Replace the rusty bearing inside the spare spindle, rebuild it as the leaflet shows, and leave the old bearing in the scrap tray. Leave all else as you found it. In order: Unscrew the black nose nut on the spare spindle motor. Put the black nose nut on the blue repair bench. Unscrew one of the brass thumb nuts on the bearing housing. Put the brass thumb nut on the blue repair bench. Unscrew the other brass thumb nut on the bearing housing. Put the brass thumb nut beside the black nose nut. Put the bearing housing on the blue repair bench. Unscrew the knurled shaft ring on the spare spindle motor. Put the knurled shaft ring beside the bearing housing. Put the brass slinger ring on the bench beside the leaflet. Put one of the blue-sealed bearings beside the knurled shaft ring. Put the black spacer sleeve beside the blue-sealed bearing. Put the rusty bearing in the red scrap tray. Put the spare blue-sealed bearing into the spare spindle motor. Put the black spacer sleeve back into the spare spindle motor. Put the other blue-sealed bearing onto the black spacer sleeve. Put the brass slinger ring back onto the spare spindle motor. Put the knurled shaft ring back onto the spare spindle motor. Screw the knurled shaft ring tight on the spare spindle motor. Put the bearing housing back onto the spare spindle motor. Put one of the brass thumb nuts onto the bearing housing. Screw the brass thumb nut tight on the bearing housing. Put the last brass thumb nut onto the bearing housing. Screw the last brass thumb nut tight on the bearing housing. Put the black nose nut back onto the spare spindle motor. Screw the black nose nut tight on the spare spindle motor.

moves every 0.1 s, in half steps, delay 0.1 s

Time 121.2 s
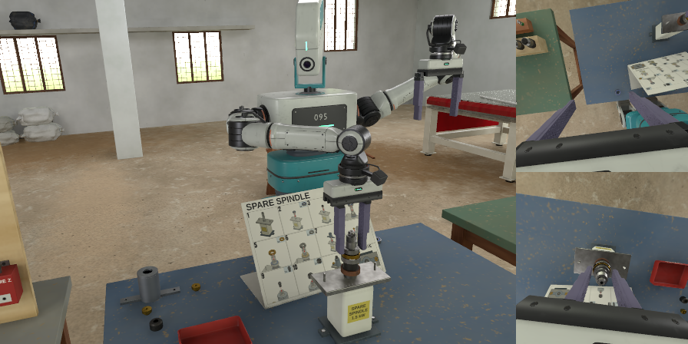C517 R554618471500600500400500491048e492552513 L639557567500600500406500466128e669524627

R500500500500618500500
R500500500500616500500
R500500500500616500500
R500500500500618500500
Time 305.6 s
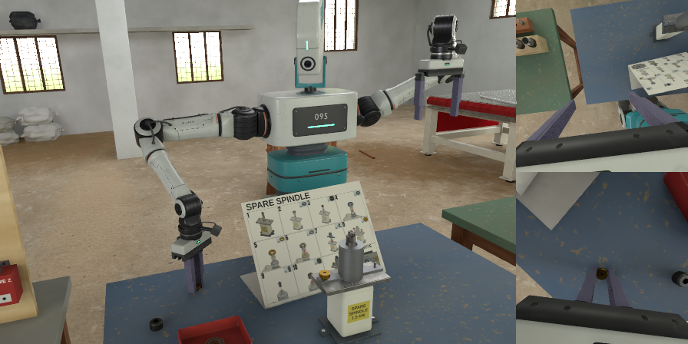C517 R449672518500600500451500413024e413561568 L639557568500600500406500466128e669523627

R500490500500498500500
R500474500500496500500
R505452496500490500500
R510428492500476500500
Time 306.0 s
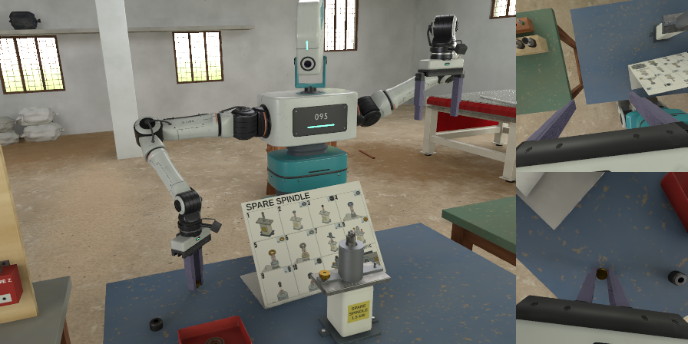C517 R450667518500600500455500411024e412560571 L639557568500600500406500466128e669523627

R521410482500464500500
R537400472501458502500
R553398463501454502500
R565404454502452499500
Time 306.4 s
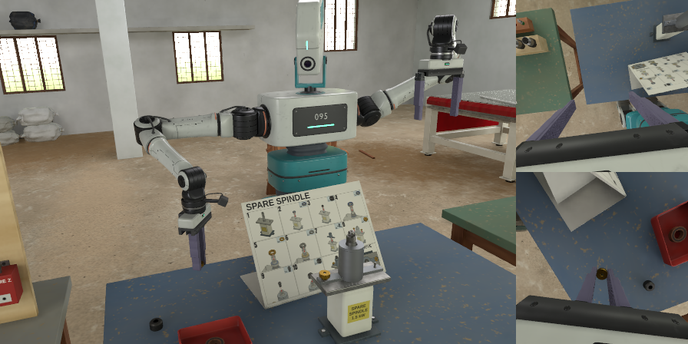C517 R457645513500600499484499401024e412560570 L639557568500600500406500466128e669523627

R574410451502452499500
R580416449500452500500
R586422449500452500500
R591428450500452500500e553478408 Le500500500
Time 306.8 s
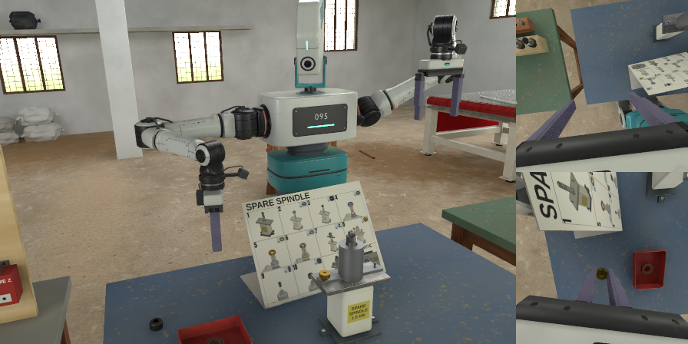C517 R474627502500600500520500402024e419559553 L639557568500600500406500466128e669523627

R593432451500452500500
R596434452500454500500
R601442455500454500500
R603444456497452499500
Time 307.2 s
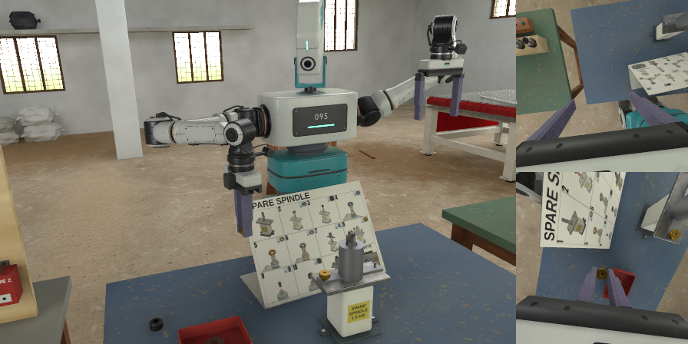C517 R495612491500600501554501416024e434553533 L639557568500600500406500466128e669523627

R605448460497452499500
R608450463500452500500e596466442
R612454463500454500500
R614458467497454499500
